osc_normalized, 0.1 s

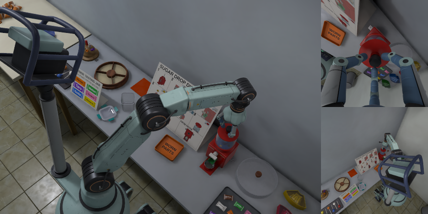R 487 -262 256, -2 -1 -100, 20 -98 0, 39, tips 0 -27 146, 24 13 146, -24 14 146. Base. Camera -220 -511 1324, 44 41 -80, 69 -72 1

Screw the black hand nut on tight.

[0.000, 0.000, 0.000, 0.000, 0.000, 0.000, 0.55, 0.000, 0.009, 0.000, -0.012, -0.006, 0.000, 0.012, -0.006, 0.000, 0.000, 0.000, 0.000]
